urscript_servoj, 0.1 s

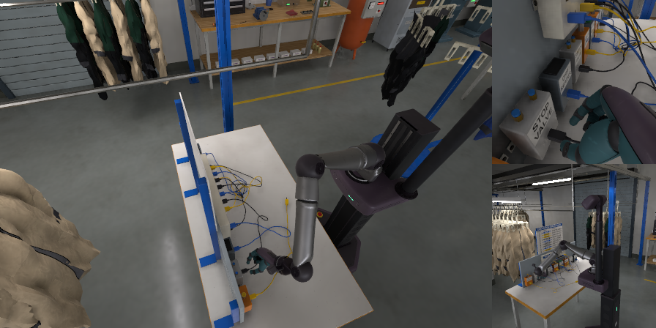R joints -7 74 43 77 78 -82 7, 655 175 85, 62 1 -79, 0 -100 -1, 13, tips 15 27 125, 15 66 125, 7 44 74, -10 40 66, -22 39 59. Torso joints 764. Base. Camera 790 452 1087, -23 -61 -76, -94 34 1
servoj([-0.1143, 1.2856, 0.7512, 1.3372, 1.3678, -1.4300, 0.1177])
rq_move(221)
set_thumb([0.015, 0.027, 0.125])
set_index([0.015, 0.066, 0.125])
set_middle([0.007, 0.044, 0.074])
set_ring([-0.010, 0.040, 0.066])
set_little([-0.022, 0.039, 0.059])
set_torso([0.764])
set_base([0.000, 0.000, 0.0000])

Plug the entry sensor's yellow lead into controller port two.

servoj([-0.1307, 1.3353, 0.7340, 1.2647, 1.3516, -1.4068, 0.0974])
set_index([0.014, 0.066, 0.125])
set_middle([0.006, 0.044, 0.074])
set_little([-0.021, 0.039, 0.059])
set_base([0.000, 0.000, 0.0001])
